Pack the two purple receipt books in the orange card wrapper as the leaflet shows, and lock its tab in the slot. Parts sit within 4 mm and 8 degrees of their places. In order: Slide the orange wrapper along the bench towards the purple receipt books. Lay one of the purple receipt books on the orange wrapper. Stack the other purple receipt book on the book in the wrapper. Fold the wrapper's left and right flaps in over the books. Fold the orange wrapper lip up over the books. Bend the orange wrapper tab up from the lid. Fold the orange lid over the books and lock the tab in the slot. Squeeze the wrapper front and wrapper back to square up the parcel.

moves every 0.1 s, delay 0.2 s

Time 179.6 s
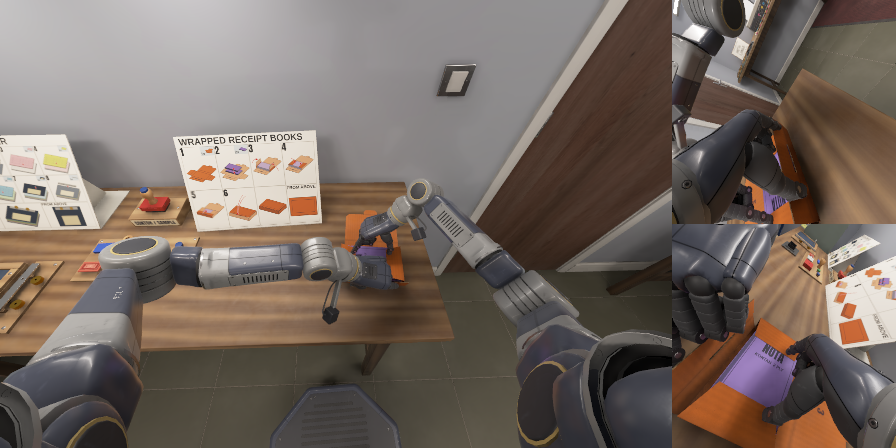C551 R524655350501600490400501504065t515494623i515602625m506544574r490540566l478540559e585608290 L523651322511594532401507511065t517507623i515396624m506456574r490460566l479461560e416592300 E496550

L501498514494500502500i500498499
L501499516491500501500
L501500514491500500500i500497499
Ri500498500 L501501511495500500500
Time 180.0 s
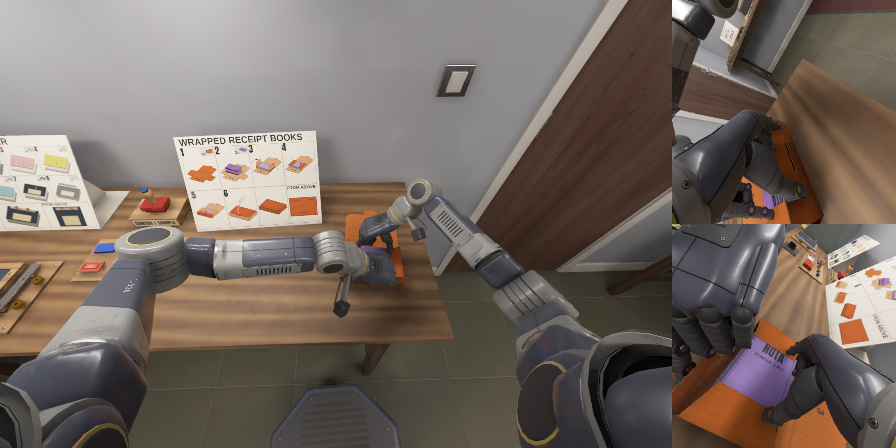C551 R524655350501600490400501504064t515494623i514601625m506544574r490540566l478540559e585608290 L523652325502596529400500508066t516507623i515396624m506456574r490460566l479461560e421589304 E496550

L500504508i499495498
Ri500499500 L500507508
L499511507
Ri500501500 L499514505t495499500i498498499
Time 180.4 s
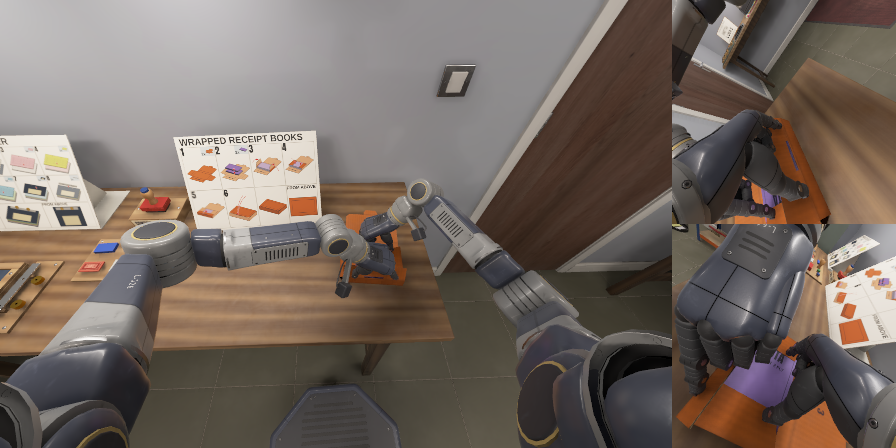C551 R524655351501600490400501504064t515494623i514600625m506544574r490540566l478540559e585608291 L524652329501598520400499508067t519508623i517394624m506456574r490460566l479461560e424588306 E496550

L499513502
Ri501501499 L497513501t494498500e499505498
L497513502t494497500e498504498
Ri501500499 Lt494497500
